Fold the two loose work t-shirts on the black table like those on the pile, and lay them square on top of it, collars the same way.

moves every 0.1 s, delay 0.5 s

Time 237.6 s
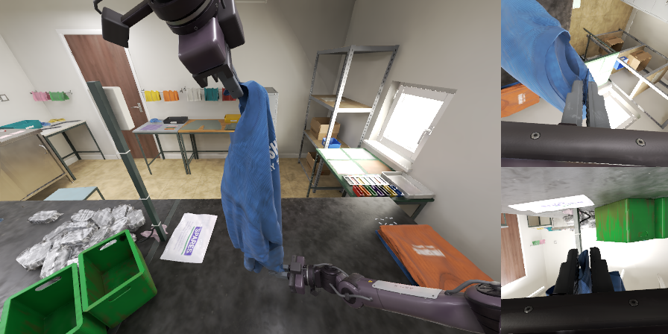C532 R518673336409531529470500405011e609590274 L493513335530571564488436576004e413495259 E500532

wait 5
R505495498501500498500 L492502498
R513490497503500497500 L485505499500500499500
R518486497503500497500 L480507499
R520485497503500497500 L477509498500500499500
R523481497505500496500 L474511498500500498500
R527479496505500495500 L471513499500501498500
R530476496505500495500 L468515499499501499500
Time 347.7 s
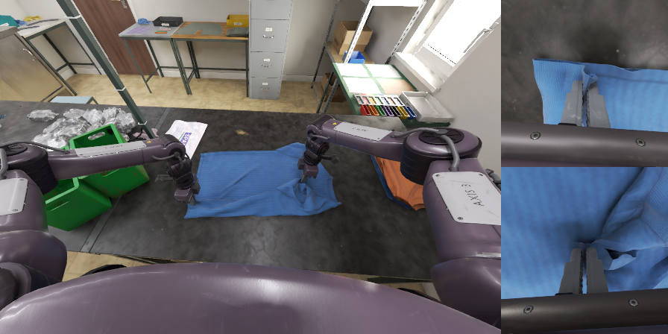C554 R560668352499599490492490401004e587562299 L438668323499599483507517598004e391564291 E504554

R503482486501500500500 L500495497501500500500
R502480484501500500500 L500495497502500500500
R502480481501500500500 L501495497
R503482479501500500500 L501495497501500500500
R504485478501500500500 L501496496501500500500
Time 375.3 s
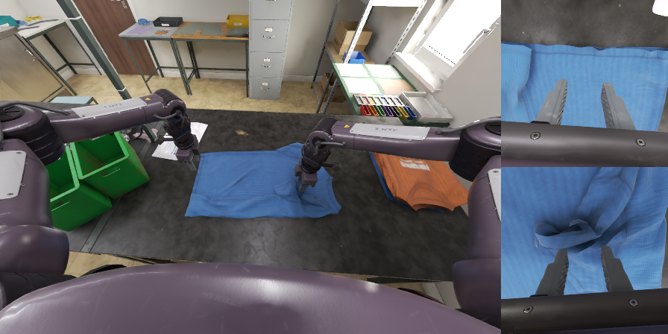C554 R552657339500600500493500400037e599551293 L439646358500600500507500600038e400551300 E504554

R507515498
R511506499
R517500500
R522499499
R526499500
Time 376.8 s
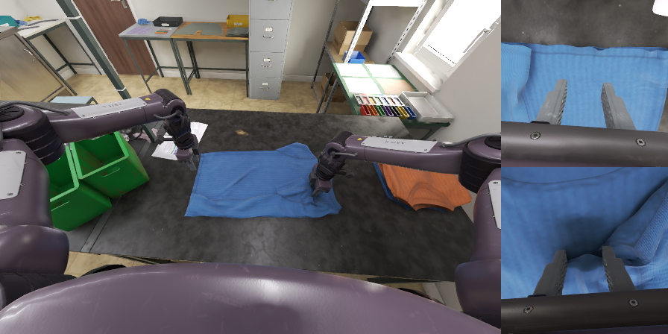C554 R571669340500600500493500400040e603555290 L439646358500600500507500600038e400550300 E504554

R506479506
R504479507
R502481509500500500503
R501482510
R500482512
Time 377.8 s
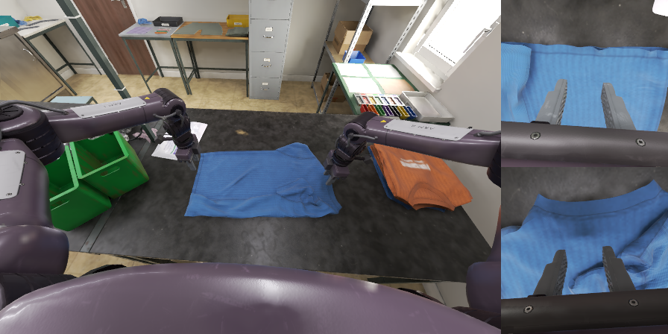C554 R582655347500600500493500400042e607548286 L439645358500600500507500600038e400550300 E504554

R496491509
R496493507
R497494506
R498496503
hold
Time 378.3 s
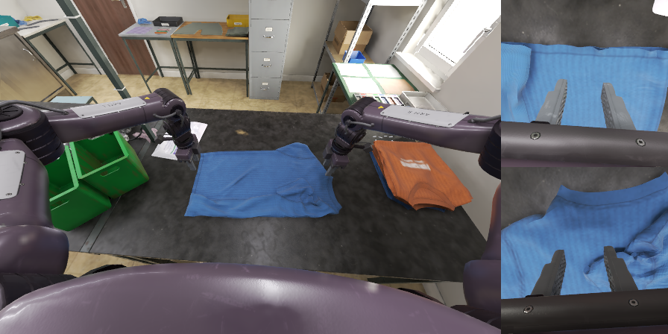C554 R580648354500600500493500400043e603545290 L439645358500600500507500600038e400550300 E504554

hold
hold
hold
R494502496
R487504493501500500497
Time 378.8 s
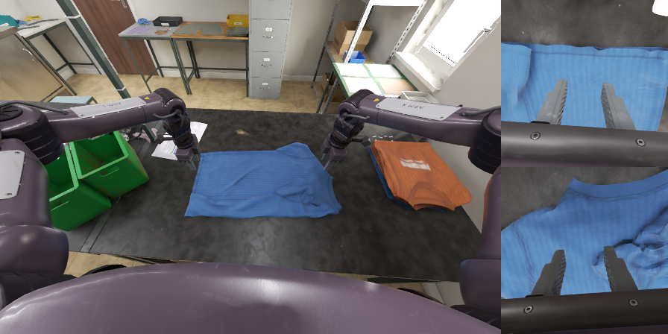C554 R579645357500600500493500400043e599544292 L439645358500600500507500600038e400550300 E504554

R481507491
R478510489
R478513489
R480515490
R483516491500501500496
R485516492500500500494
R488517493
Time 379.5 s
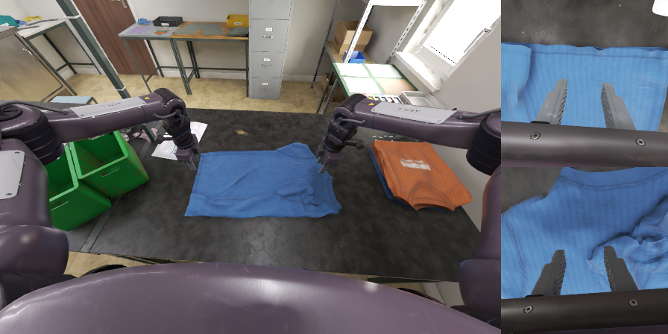C554 R571648354500600501493501400043e599546293 L439645358500600500507500600038e400550300 E504554

R491518494e490508507
R493520495
R494522496
R496520497
R499514498
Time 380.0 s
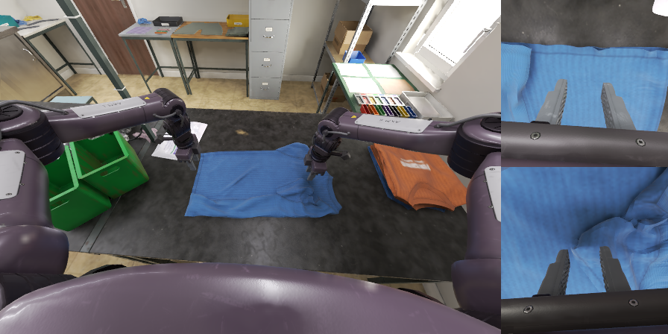C554 R563657351500600501493501400034e597550294 L439645358500600500507500600038e400550300 E504554

R500507498
hold
hold
hold
hold
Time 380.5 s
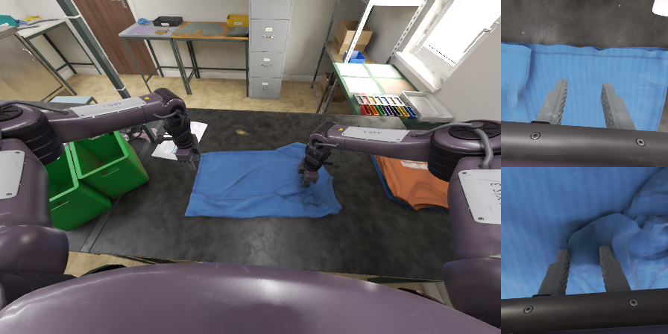C554 R559668349500600500493500400034e593555296 L439645358500600500507500600038e400550300 E504554

hold
R501500499
R501501499
hold
R500501499
hold
R500501498
hold
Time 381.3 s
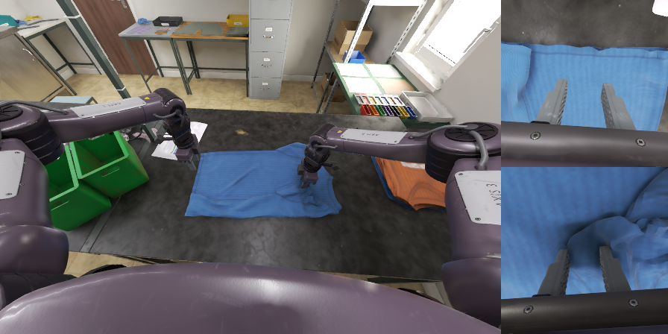C554 R559669349500600501493501400034e593557297 L439645358500600500507500600038e400550300 E504554

hold
R500500499
R500501499
hold
hold
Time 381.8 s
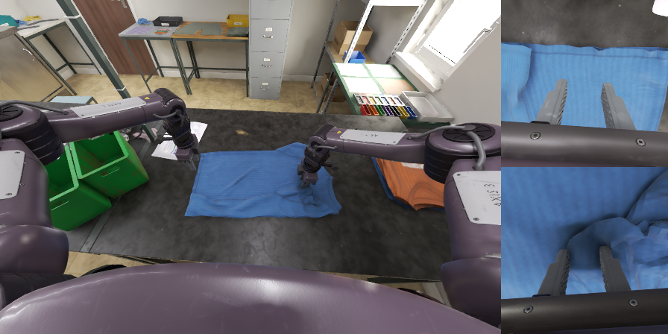C554 R559670349500600501493501400034e593557297 L439645358500600500507500600038e400550300 E504554

hold
R500500499
R500501499
hold
R501501498
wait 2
R500501499
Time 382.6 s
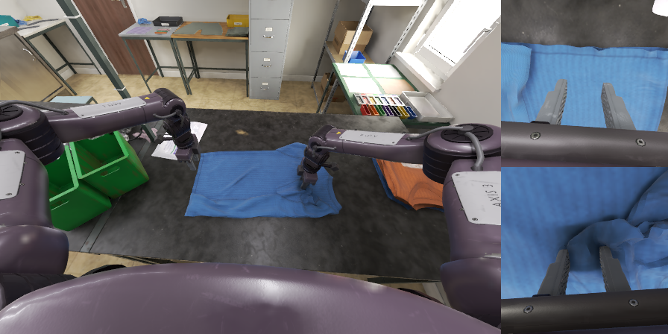C554 R559670349500600501493501400034e593557297 L439645358500600500507500600038e400550300 E504554

hold
hold
hold
R501501499500501500496
hold
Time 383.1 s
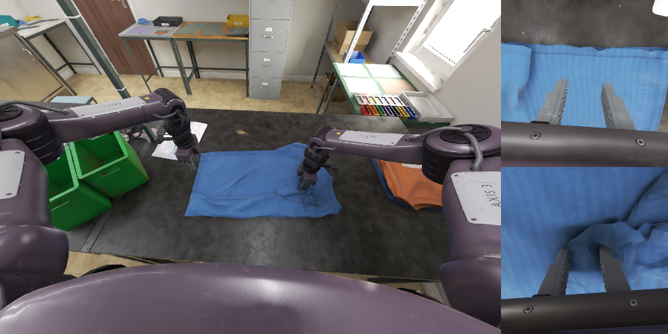C554 R559671349500600501493501400034e593558297 L439645358500600500507500600038e400550300 E504554

hold
hold
hold
R501501499
R501501499500500500496
hold
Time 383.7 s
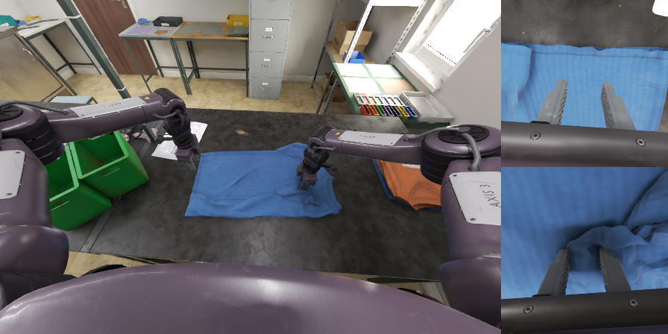C554 R559671349500600500492500400034e592558297 L439645358500600500507500600038e400550300 E504554

hold
hold
R501502499501500500496
hold
R501501498
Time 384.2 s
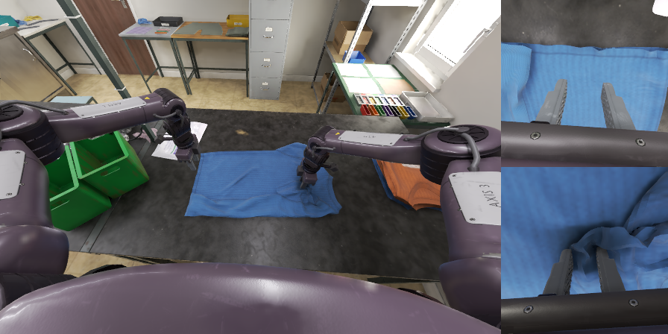C554 R559671349500600500492500400026e592558297 L439645358500600500507500600038e400550300 E504554

hold
R501501499500500500496
hold
hold
hold
R501501499500500500496
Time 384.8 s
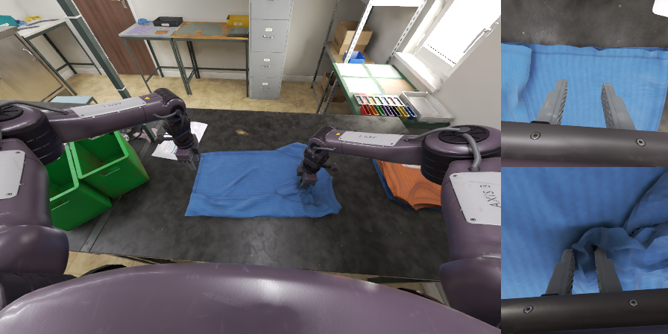C554 R559672349500600501492501400023e593558297 L439645358500600500507500600038e400550301 E504554

hold
hold
hold
R500502499500500500495
hold
R501501498
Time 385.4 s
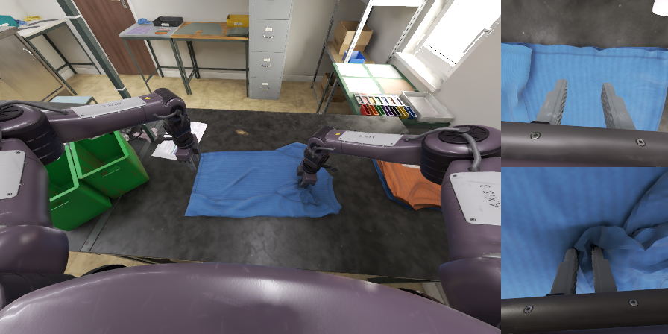C554 R559672349500600501492501400016e592558297 L439645358500600500507500600038e400550300 E504554

hold
R501501499500500500494
R501501499500500500494
hold
hold
hold
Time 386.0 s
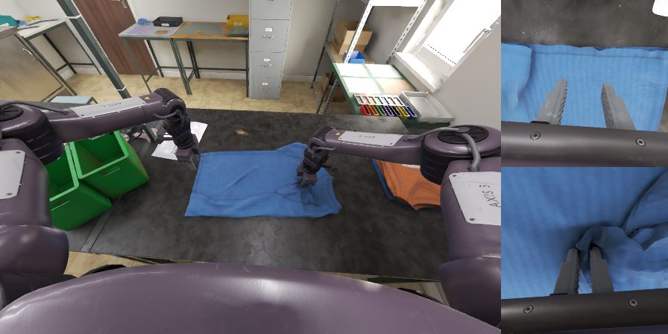C554 R559672349500600501492501400011e592558297 L439645358500600500507500600038e400550301 E504554

hold
hold
hold
hold
hold
hold
hold
hold
hold
R501500499
hold
R501501499
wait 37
R501497499
R501494500
R502491501
R502488500
R502488501
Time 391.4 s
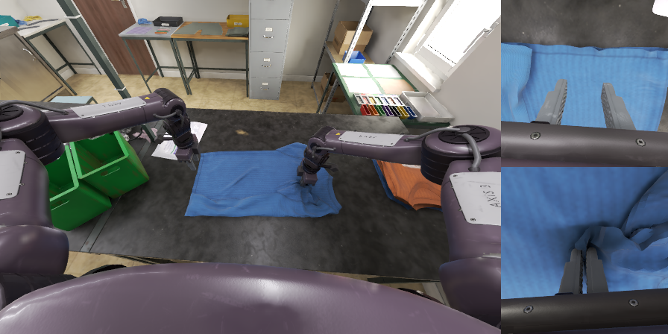C554 R559672349500600500492500400004e593558297 L439645358500600500507500600038e400550300 E504554

R503489503
R505490504
R506491505
R506493506
R505495505
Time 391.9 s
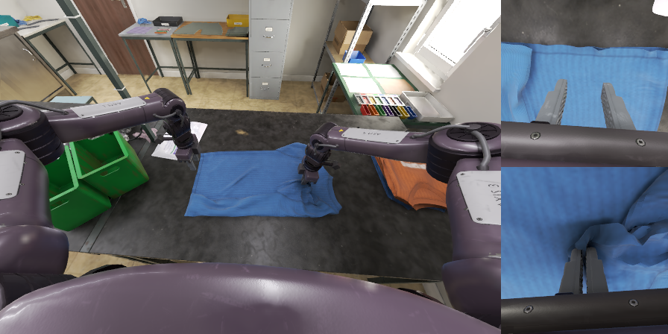C554 R560667349500600500492500400004e594556296 L439645358500600500507500600038e400550300 E504554

R503497502
hold
hold
hold
hold
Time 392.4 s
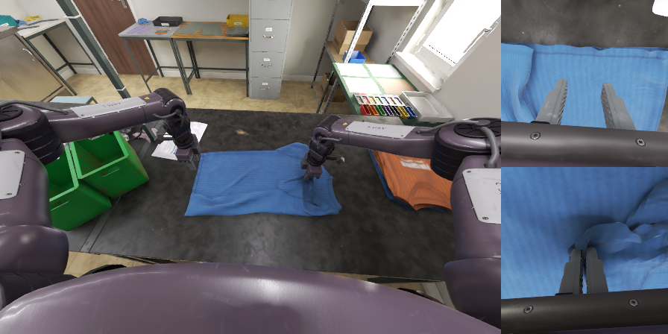C554 R562663352500600500492500400004e594554296 L439645358500600500507500600038e400550300 E504554

hold
hold
hold
R501502499499499500500
R502506499
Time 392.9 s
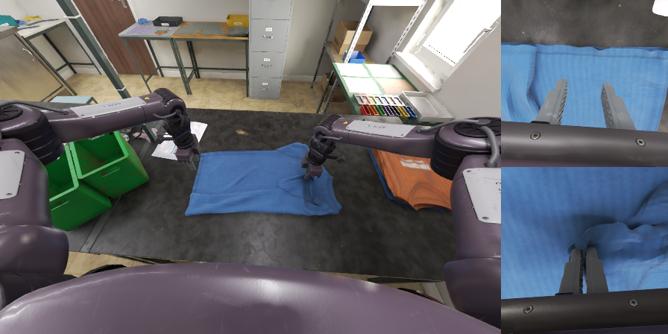C554 R563663353500600500492500400004e594554296 L439645358500600500507500600038e400550300 E504554

R503508499
R504509499
R503508499
R503507499500500500509
R502504500
R502503500500500500520
R502501501
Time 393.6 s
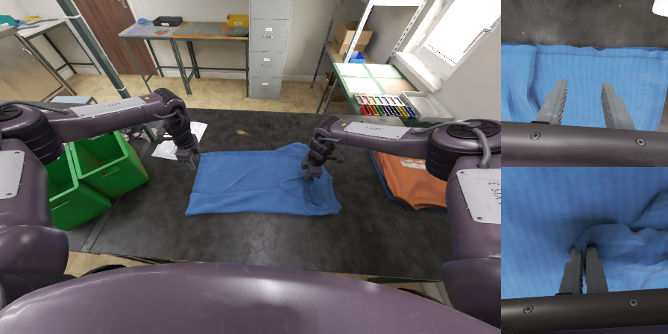C554 R564666353500600499493499400004e593555297 L439645358500600500507500600038e400550300 E504554

R502500501500500500523
R502499502
R502499504
R503499505
R503499506
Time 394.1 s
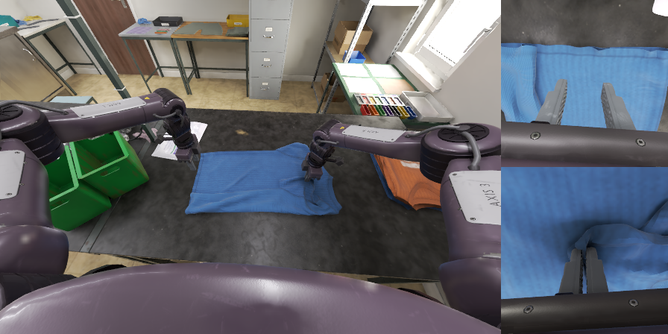C554 R565669354500600499493499400005e592558297 L439645358500600500507500600038e400550300 E504554

R504499507501500500500
R504498507
R504497507
R504496508500500500503
R504495509
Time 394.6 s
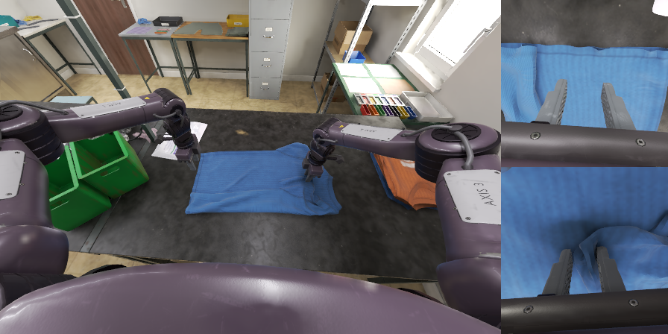C554 R566669356500600499493499400027e590558298 L439645358500600500507500600038e400550300 E504554

R505493510500500500506
R505489509
R504484508500500500505
R504479506
R504476505500500500506
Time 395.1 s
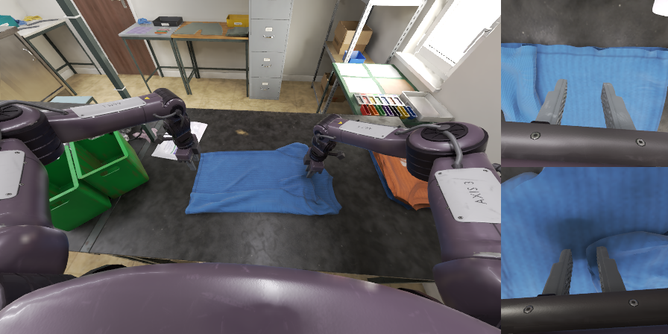C554 R568668361500600499493499400027e587559299 L439645358500600500507500600038e400550300 E504554

R504473503
R504472501e498484501
R503475500
R502479499
R501485498
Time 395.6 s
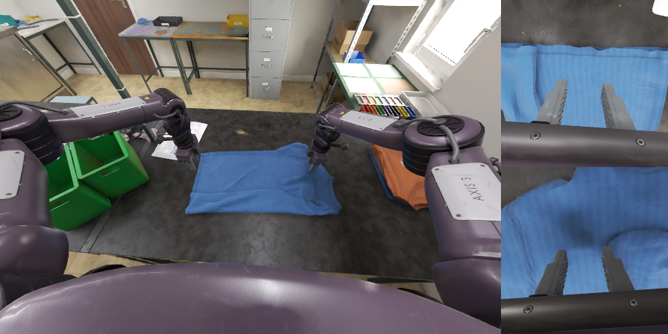C554 R571660367500600499493499400044e584557301 L439645357500600500507500600038e400550300 E504554

R501489498500500500503
R500494498
hold
hold
hold
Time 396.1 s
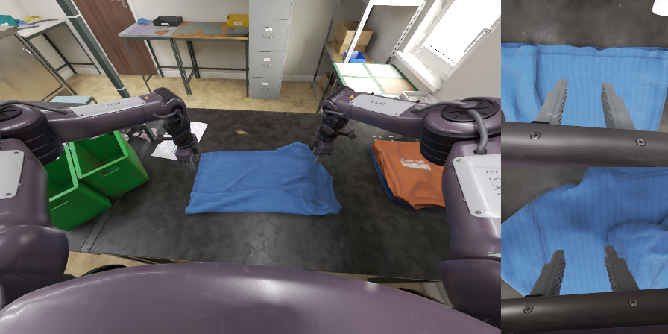C554 R572647368500600499493499400044e586548300 L439645357500600500507500600038e400550300 E504554

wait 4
B505500500
B513500500
B521500500
B529500500
B535500500
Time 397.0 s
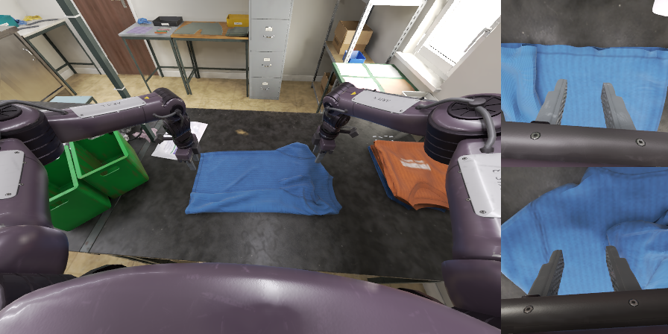C554 R572645368500600499493499400047e586546300 L439645357500600500507500600038e400550300 E504554

B538499500
B539499500
B539500500
B536500500
B530500500
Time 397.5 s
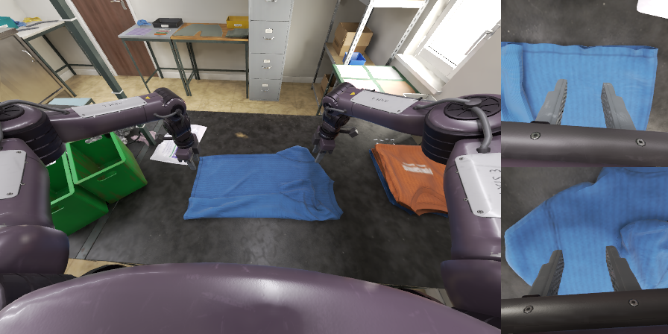C554 R572645369500600499493499400047e586547302 L439645359500600500507500600038e400551302 E504554

B523500500
B516500500
hold
hold
hold
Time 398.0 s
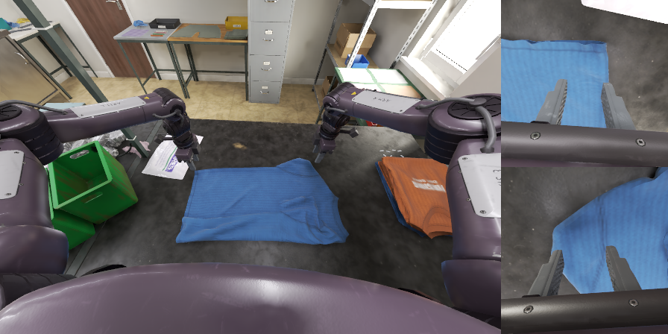C554 R572645368500600499493499400047e586546299 L439645357500600500507500600038e399550300 E504554

hold
hold
hold
hold
hold
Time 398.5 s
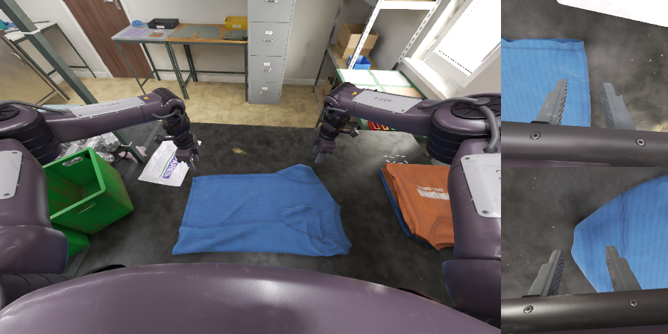C554 R572645367500600499494499400047e587546299 L439645357500600500507500600038e399550299 E504554

hold
hold
R499503499 L499503498
R498508500500500500497 L498508497
R497513500 L497513497
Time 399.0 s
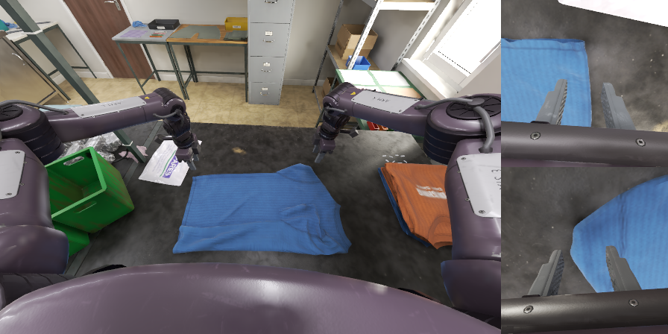C554 R572645368500600499494499400047e586546300 L439645357500600499507501600038e400550300 E504554

R497516500 L497516496
R497517500501500500500 L497517495
R497517499 L496518495
R498517499 L497517496
R499517499 L498518497
